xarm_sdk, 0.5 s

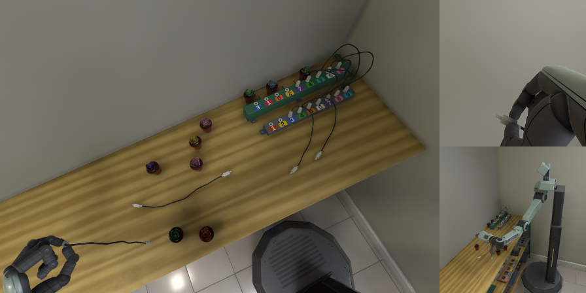R 521 572 329, 58 -65 -48, 77 25 59, 0, tips 23 41 129, 25 66 132, 8 53 79, -13 50 70. Base. Camera 347 191 840, 38 -8 -92, -45 -88 -11
arm.set_servo_cartesian([521.3, 572.2, 329.1, 129.0, 40.4, 69.4])
arm.set_gripper_position(0)
arm.move_thumb(22.7, 41.4, 128.9)
arm.move_index(25.0, 65.7, 132.1)
arm.move_middle(7.8, 53.1, 79.2)
arm.move_ring(-13.3, 50.3, 70.4)
base.move(0.0, 0.0, 0.0)

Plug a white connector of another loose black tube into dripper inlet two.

arm.set_servo_cartesian([525.1, 540.5, 390.1, 104.6, 46.2, 47.3])
arm.set_gripper_position(3)
arm.move_thumb(25.2, 63.0, 117.4)
arm.move_index(29.5, 44.3, 116.6)
arm.move_middle(7.8, 53.1, 78.6)
arm.move_ring(-13.3, 50.7, 69.5)
base.move(0.1, 0.0, 0.0)
